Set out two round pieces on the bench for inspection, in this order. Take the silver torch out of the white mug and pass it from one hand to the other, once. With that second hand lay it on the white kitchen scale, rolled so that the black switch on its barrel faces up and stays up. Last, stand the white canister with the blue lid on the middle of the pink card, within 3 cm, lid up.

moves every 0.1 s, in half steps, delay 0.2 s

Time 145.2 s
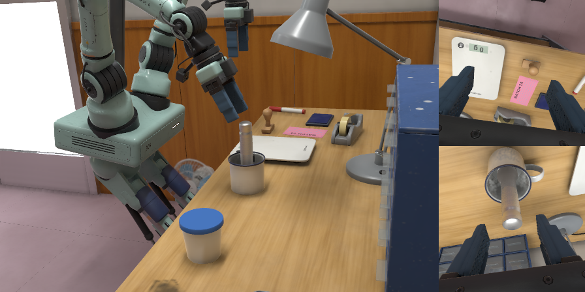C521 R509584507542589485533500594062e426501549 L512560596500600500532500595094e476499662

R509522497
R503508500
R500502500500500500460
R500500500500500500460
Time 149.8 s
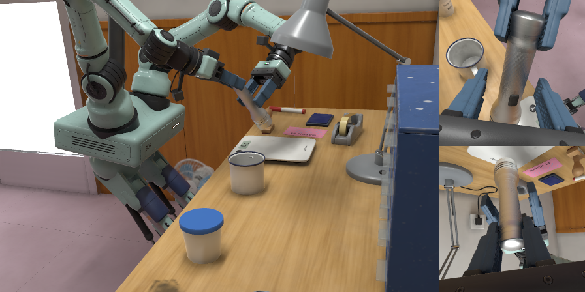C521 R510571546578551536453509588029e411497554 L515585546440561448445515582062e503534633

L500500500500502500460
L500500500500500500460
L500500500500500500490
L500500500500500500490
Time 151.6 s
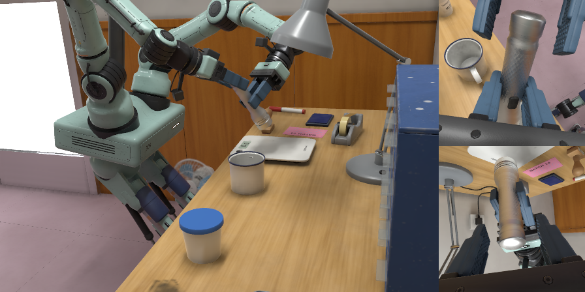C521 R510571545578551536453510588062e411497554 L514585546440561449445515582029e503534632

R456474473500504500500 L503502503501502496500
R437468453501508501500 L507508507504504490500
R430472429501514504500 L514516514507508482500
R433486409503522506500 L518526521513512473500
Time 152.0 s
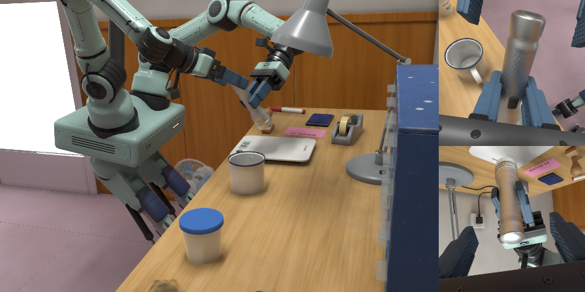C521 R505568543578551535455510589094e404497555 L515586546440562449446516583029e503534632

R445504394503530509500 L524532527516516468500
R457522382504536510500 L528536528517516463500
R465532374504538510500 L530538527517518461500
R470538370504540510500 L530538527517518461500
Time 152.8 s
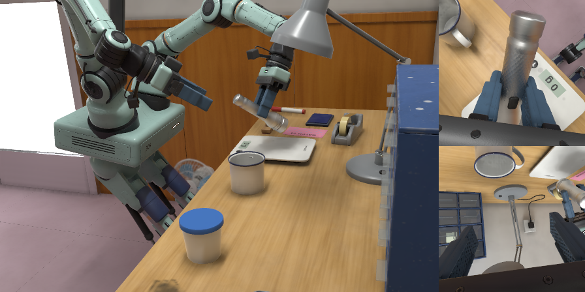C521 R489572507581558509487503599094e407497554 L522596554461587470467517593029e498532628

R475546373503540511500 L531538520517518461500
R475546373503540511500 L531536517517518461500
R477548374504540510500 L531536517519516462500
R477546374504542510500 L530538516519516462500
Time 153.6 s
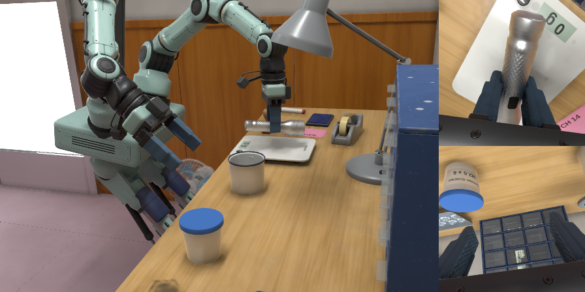C521 R480588463568569475535499594094e431508540 L533610560502600494493506600029e490528621

R488522439501522504500 L507540504506506489500
R495510469 L504530501501502493500
L501520501
L500508500
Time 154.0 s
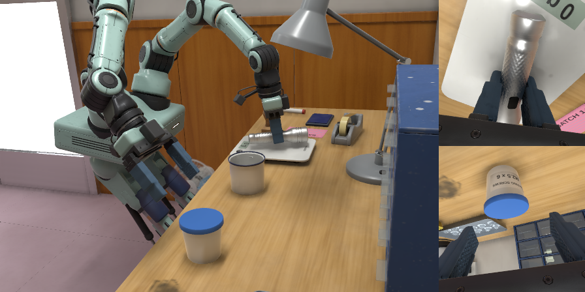C521 R477595445558573464553500585094e440518532 L536618561515599500500500600029e487530617

hold
hold
hold
R509510494 L499502501501500501526
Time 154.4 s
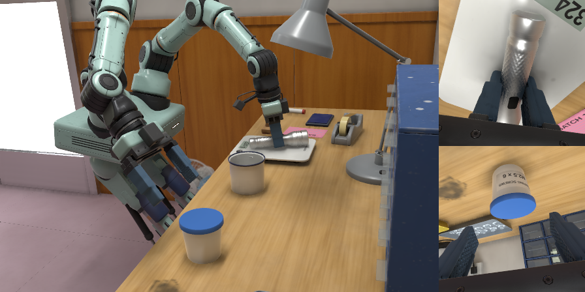C521 R477595444558573463554500584094e440518532 L536620561517599500500500600029e487530617

R517522489
R530538482 L500502500
R540550478 L501496499
R547558473 L497480500
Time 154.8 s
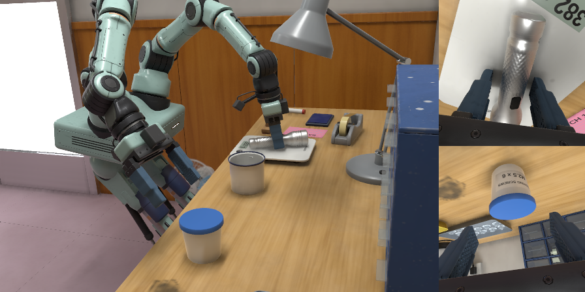C521 R479597443558573463554500584094e442521531 L536620562516599500500500600055e487530617

R547558473 L493458499
R538550476 L487424499
R528536483 L483402500
R517520489 L484404501
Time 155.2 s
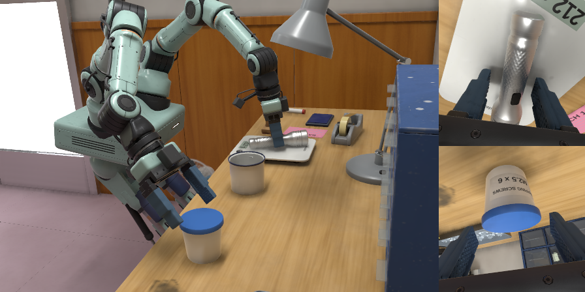C521 R486606439558573463554500584094e446528527 L536617561516599500500500600055e486529617

R507508496 L487424501
L493456501
hold
hold
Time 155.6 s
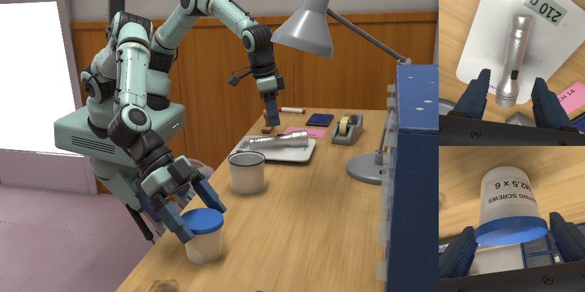C521 R489611437558573463554500584094e448533524 L533602562516599500500500600055e483522621

R500500500500500500460
R500500500500500500460
R500500500500500500460
R500500500500500500490
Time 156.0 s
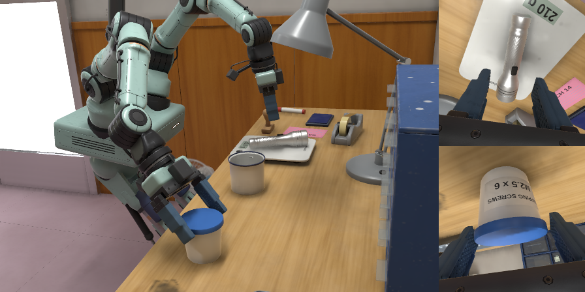C521 R489611437558573463554500584092e448533525 L533599562516599500500500600055e483521621

R500500500500500500490
R500500500500500500490
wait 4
R503484506500498500500 L491494520500502500500
R506466517500496500500 L481486541500506500500
R512438538500490500500 L467474575500512500500
R517424562499486501500 L456470597500516500500
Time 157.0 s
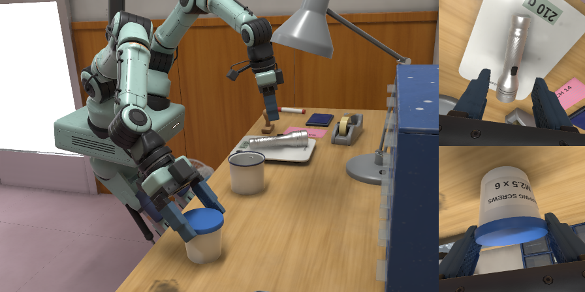C521 R490610437558573463554500584083e448531525 L532599563516599500501500600055e482518624

R526416584500480500500 L447468614500518500500
R532420601500476500500 L443472618500518500500
R538426612501474501500 L440474618501518501500
R540432618501474501500 L437478618501518501500
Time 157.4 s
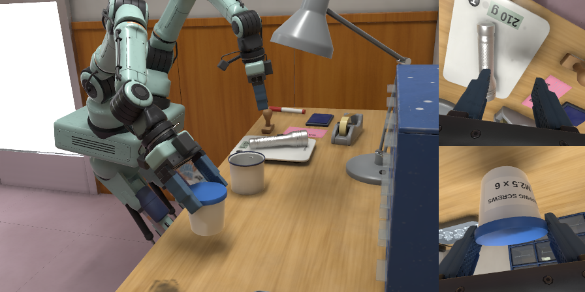C521 R493597448561573468546500589083e444518534 L524594580517599498510500599055e477504641

R543440620501474501500 L437478618501516501500
R545446622500474500500 L438480614501516501500
R544452625500472500500 L449482596501514501500
R546458626500472500500 L460486573501512501500
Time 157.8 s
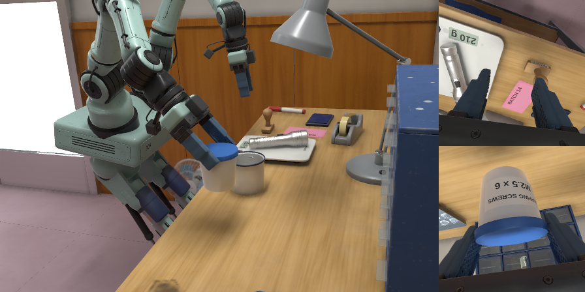C521 R500585468564573478532500595083e436506544 L514589601516599496521500598055e471497664

R550464628500474500500 L479492544
R552470629501474499500
R554476629501474499500 L497500506
R553480630501474501500
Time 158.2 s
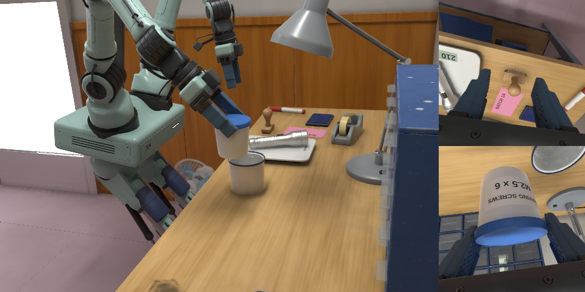C521 R509578491567573488517501599083e426500549 L508587613516599495527500596055e468496675

R553486630500474500500
R554490629500474500500
R556498630500474500500
R556502630500474500500
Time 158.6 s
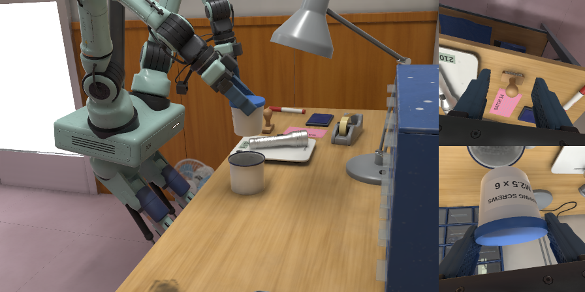C521 R518575513568573499501500600083e422499551 L507587613515599496527500596055e468496675

R556506630500474500500
R557510629500472500500
R559516628500472500500
R557520626501474499500e558504524
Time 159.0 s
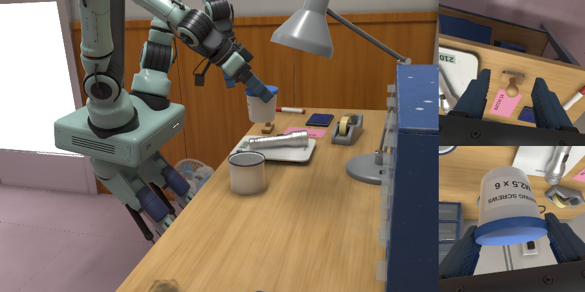C521 R527575533568573508487501599083e424499553 L507587613515599496527500596055e468496675

R557526626501474499500
R557530623500474500500
R559536622500474500500
R559540619500474500500
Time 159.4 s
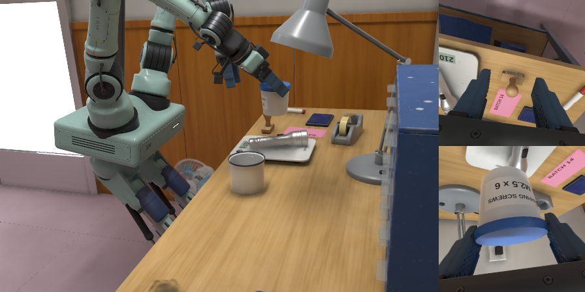C521 R539579558565573521469500595083e437500558 L507587613515599496527500596055e468496675

R559546616500474500500
R559552613500474500500
R559558611501474499500
R559564605501476499500
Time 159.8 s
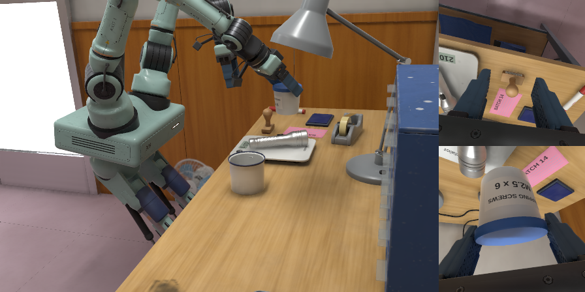C521 R549586579561573531455500589083e452504563 L507587613515599496527500596055e468496675

R553572591501478499500
R545576577500480500500
R534572554500486500500
R522564534500490500500
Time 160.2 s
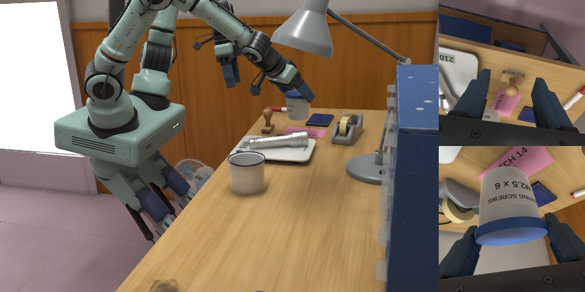C521 R558596595556573539443500582083e463511566 L507587613515599496527500596055e468496675

R510548516
R503534506
R500516500
hold
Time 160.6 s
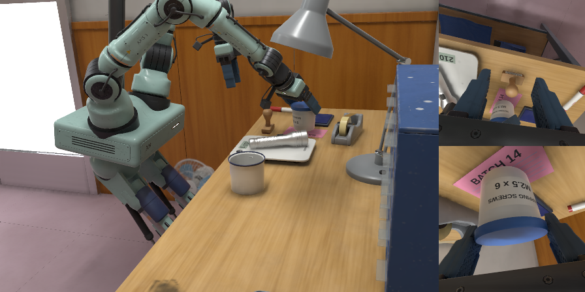C521 R563608603553573543437500578083e472520567 L507587613515599496527500596055e468496675

R500502500
hold
hold
R500502500500500500511
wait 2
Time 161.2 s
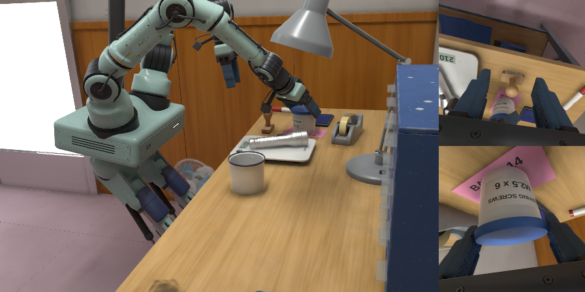C521 R563610603553573543437500578083e473522566 L507587613515599496527500596055e468496675

hold
R496492496
R486482489
R473460479e467464496
R461438469e449448494
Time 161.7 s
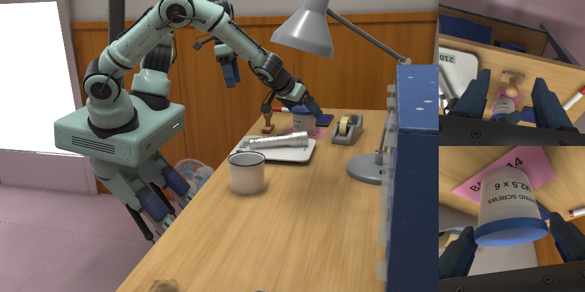C521 R563610602553573543437500578094e472521565 L507587613515599496527500596055e468496675

R454418462
R451406459 L500500500
R455410463
R463424471
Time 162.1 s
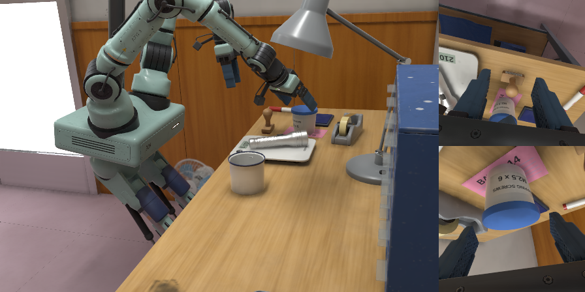C521 R557601598553573543437500578094e465514564 L507587613515599496527500596055e468496675

R476448481
hold
R496490496
hold
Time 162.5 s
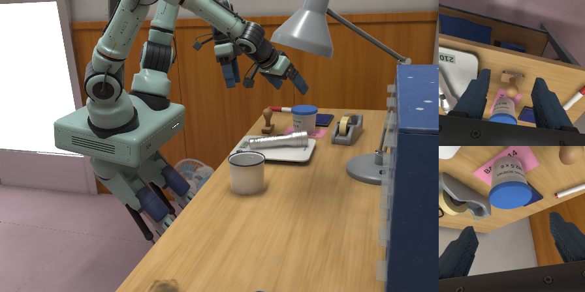C521 R550586592553573543437500578094e454505563 L507587613515599496527500596055e468496675

hold
hold
hold
hold
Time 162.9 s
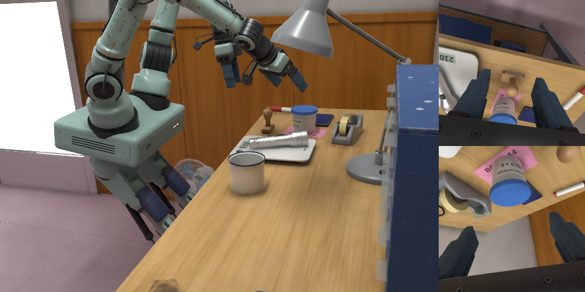C521 R549586592553573543437500578094e453505563 L507587613515599496527500596055e468496675

hold
hold
hold
hold
